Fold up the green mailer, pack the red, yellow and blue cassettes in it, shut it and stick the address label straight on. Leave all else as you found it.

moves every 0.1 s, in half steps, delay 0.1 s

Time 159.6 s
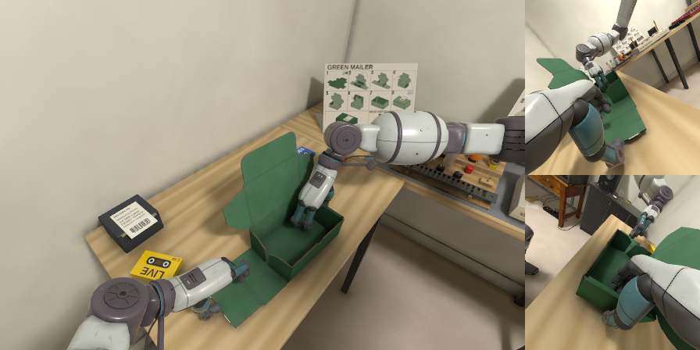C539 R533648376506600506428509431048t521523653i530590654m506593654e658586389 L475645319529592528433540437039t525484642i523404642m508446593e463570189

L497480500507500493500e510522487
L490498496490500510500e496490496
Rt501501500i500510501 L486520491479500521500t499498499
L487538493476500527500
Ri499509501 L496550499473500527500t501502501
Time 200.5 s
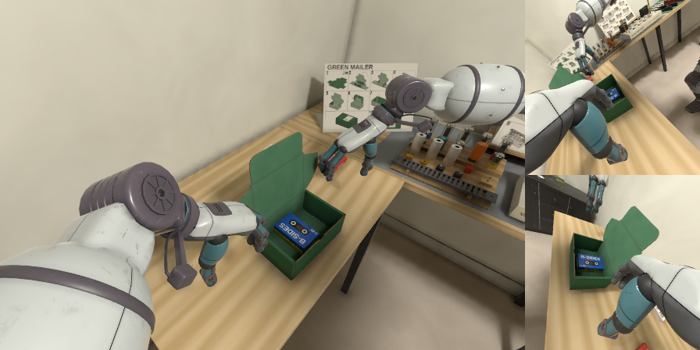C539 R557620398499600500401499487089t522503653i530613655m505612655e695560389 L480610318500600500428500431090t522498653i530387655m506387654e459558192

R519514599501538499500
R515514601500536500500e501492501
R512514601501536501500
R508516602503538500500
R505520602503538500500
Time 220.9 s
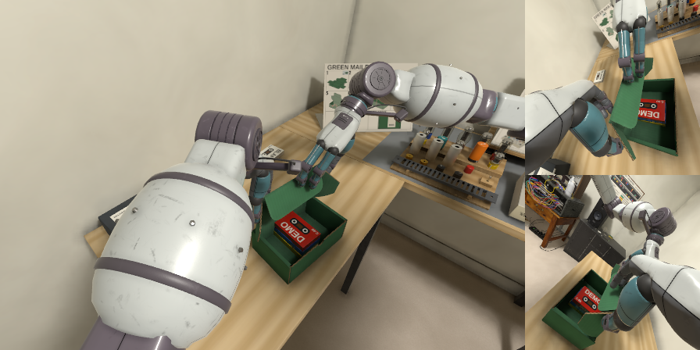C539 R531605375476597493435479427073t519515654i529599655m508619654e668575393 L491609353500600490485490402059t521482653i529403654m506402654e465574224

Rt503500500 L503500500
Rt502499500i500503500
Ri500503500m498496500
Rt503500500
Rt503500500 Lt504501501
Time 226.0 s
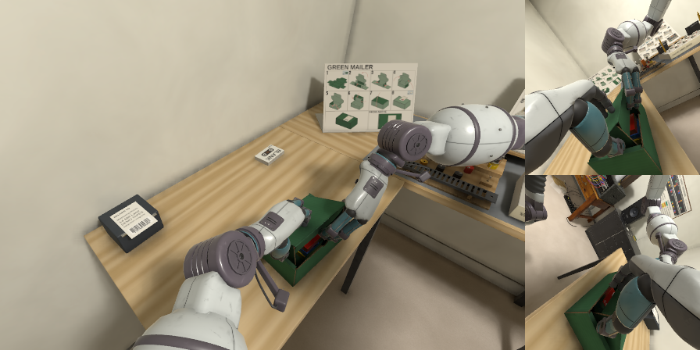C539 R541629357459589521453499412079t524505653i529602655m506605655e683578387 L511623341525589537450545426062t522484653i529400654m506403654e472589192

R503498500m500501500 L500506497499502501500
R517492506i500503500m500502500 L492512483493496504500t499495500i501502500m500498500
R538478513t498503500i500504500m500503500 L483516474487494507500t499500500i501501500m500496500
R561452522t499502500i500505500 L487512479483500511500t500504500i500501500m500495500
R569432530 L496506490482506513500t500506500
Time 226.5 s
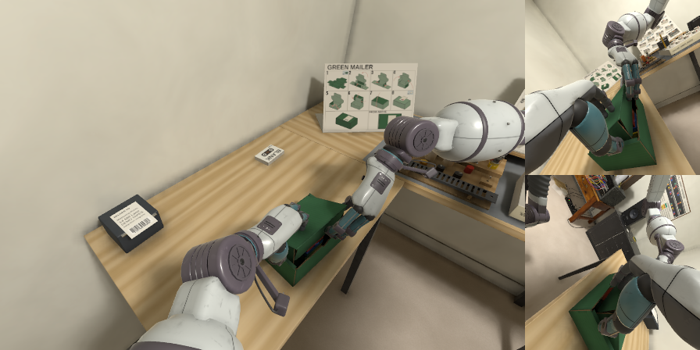C539 R546626358459589520454499411081t522507653i530607655m507610655e687575387 L508625338522592533451540422061t521481653i530396655m506401654e471587190

R560422544m499500500 L500500500483508514500i500503500m500498500e480470534
R544434544 L501502501483508511500i501504500
R522462528 L501500501483508511500
R507488510 L503502500483508511500i501505500
L504500501484508513500
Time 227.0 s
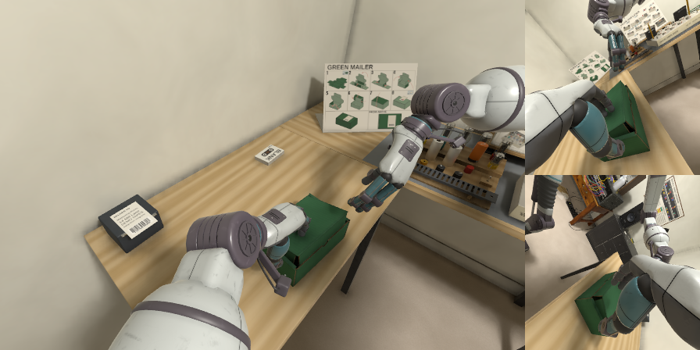C539 R558611367458589520454498411082t522507653i530609655m506610655e701557387 L508625337514597518443523421067t521486653i530397655m506399654e467581196

L503500500486508511500i501505500
R500500500
L501500501497502503500
L500502500i500501500
Li500500501
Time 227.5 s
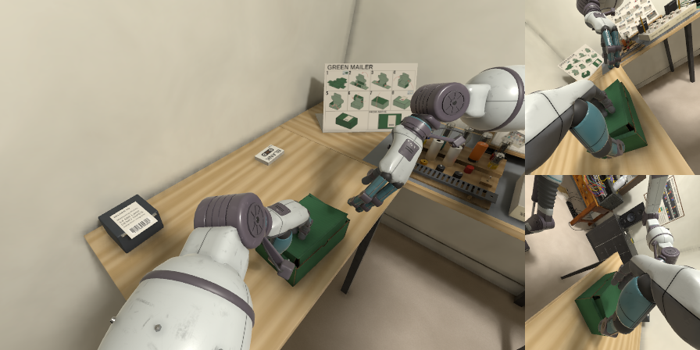C539 R558611367459589520454499411082t522507653i530609655m506610655e701557387 L509625337508599510439513422065t521486653i530401655m506399654e465578203

L501504499497502503500i500499500
L504510499487506510500
L506516497481508515500
L506514500480510517500
L506516500481508515500
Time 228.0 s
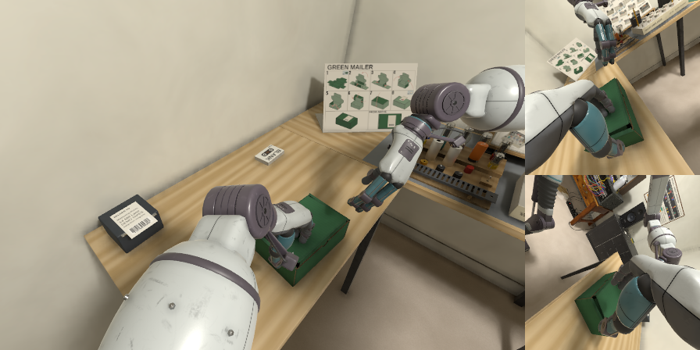C539 R558611367459589520454499411082t522507653i530609655m506610655e701557387 L509627336501600501435502424066t521486653i530399655m506399654e464577207

L504514501
L503514500496502504500i499500500
Li500499500
L499508499
Lm500499501
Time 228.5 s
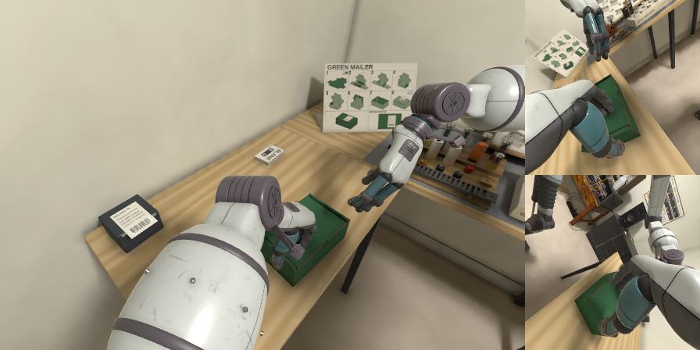C539 R558611367459589520454499411082t522507653i530609655m506610655e701557387 L509629336496600495433494426066t521486653i530399654m506399654e464575213

hold
R496502507497502497500t500503500i500498500m500498500 L497500497500496500500t500497500i500502500m500501501
R483504522492508489500t500506500i500494500m500494500 L490478490507484501500t500494500i500506500m500505501
R470506538487516482500t500509500i500491500m500491500 L480460486516474502500t500491500i500509500m500509500e492482441
R464508546483520477500t500511500i500489500m500489500 L468456487521468502500t500489500i500511500m500511500
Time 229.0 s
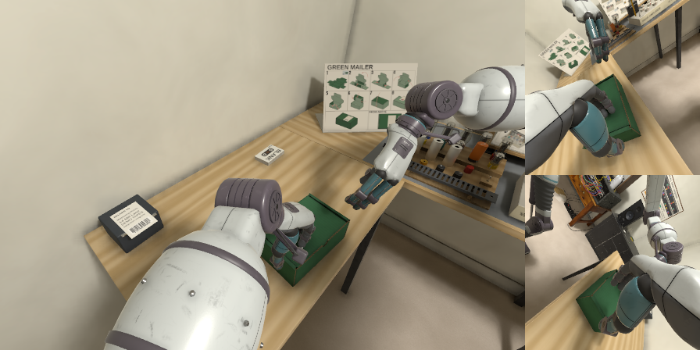C539 R556612370464591518450498413075t522511653i530606655m506606655e699559387 L508627335495600499439496421059t521482653i530403654m506402655e464575210

R466510548483520477500t500511500i500489500m500489500 L456470493521468502500t500499500i500501500m500501500
R467512546485520476500t500510500i500489500m500489500 L445490498521468502500t500495499i500503499m500502499
R467510549485522476500t500509500i500489500m500489500e435522516 L438500505521468502500t500501500i500501500m500502500
R466512551483522474500t500509500i500493500m500493500e433518518 L435504508521466502500t500497500i500504500m500505500
R467510546483520477500t500508500i500495500m500494500 L435504508521466502500t500497501i500503501
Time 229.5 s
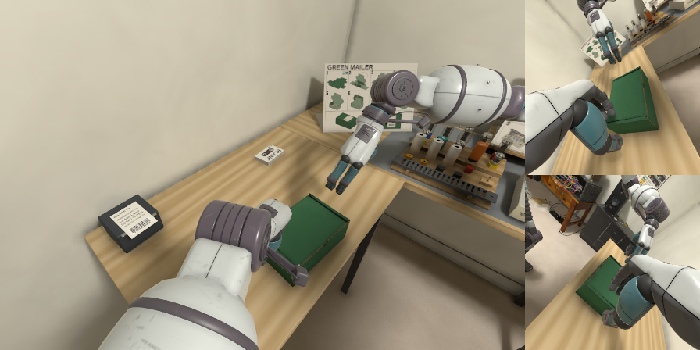C539 R548615382487599508434497424043t522525653i529589655m506589655e683568391 L495622335492598516464512407045t521475653i530410654m506409654e464574194

R471508537487516482500t500503500i500496500m500496500 L435506505523466503500t500496500i500503500m500503500
R480504528493512487500t500499500i500499500m500499500 L438504505523466503500
R491504514496506493500t500504499i500496499m500498499 L439506507523466503500t501491498i500506499m500504499
Rt500502500i500499500m500499500 L441506508523466503500t500499500i500501500m500501500
Rt500503500i500497500m500498500 L441506508523466503500i500499500m500499500
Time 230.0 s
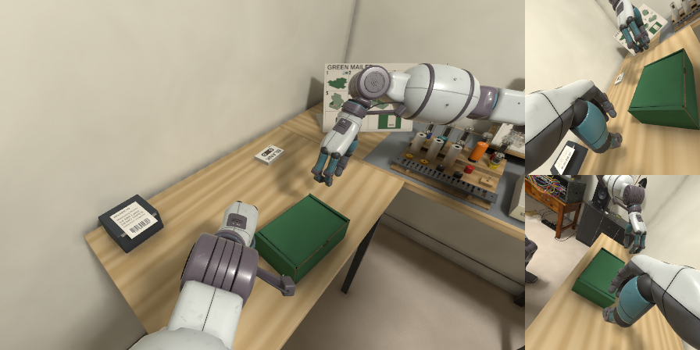C539 R544616389500600499427499432032t522531653i529583654m506584654e671571394 L478623337484594530493530405033t522468652i530415654m506414654e469582184

Rt500506499i500496500m500497500 L439506507523466503500m500499501
Rt499500500i500501500m499500500 L439508507523466503500m500499500
Rm500501500 L441508508521466504500e548568498
L442508509521466504500e552572505
L439506509521464504500
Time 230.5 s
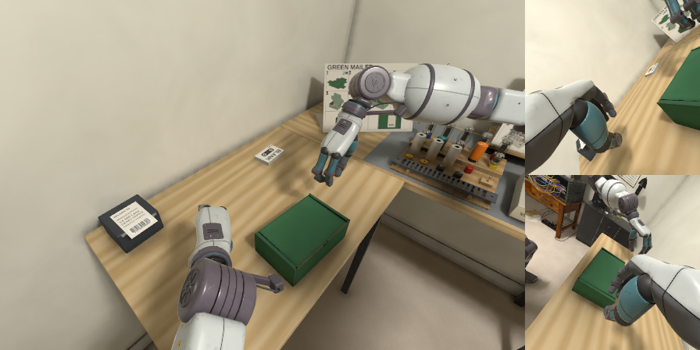C539 R544616388500600499427499432030t521533653i529583655m505583654e671571394 L462623340471587541520547414037t522471653i530413654m506413654e479597180

Rt500499500 L441510508521464502500
L438508508523464503500
L438508508521464504500
L436510509521464504500
L435508511521464504500e575570556
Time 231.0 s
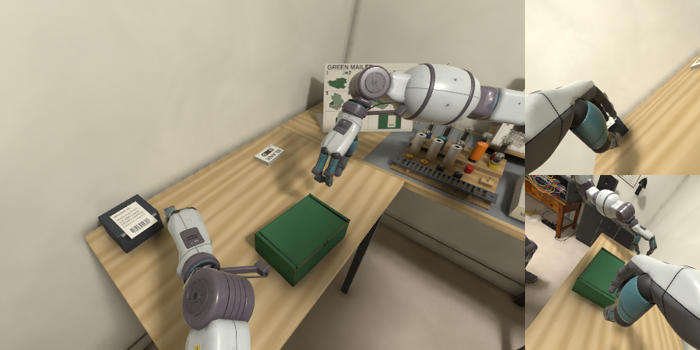C539 R544617388500600499427499432031t521532653i529584655m506584654e671571394 L446624342457578546542563434037t522471653i530413654m506413654e495616186

L433514512520466503500e572562564
L433526518517470503500e567554571
L439542524511478503500e559544571
L456544524506488503500e536526554
L474534517
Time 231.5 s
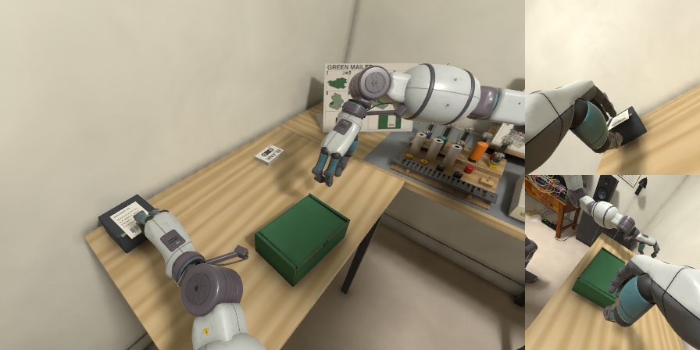C539 R544617389500600499427500432031t521532653i529584655m506584654e671571394 L429630347445570546554571456037t522471653i530413654m506413654e511630201

L489518508
hold
hold
hold
L489502511t500498500i500501500m500502500
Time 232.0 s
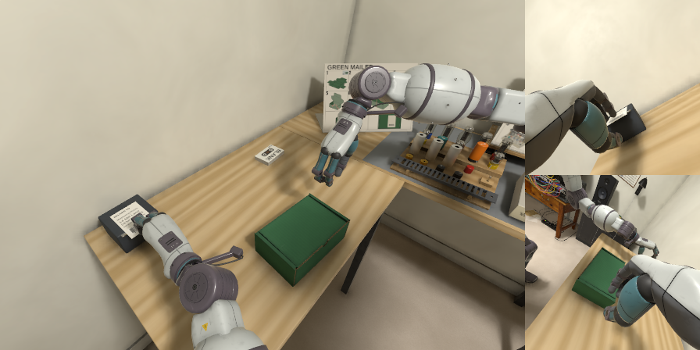C539 R544616388500600499427499432031t521532653i529584655m506584654e671571394 L427633348444569545554572457037t522471653i530413654m506413654e513632205

L474500522t500495500i500504500m500504500
L467498529m500504500
L467500529t500496500i500504500m500504500
L473500524t500496500i500504500m500504500
L480498517i500504500m500504500
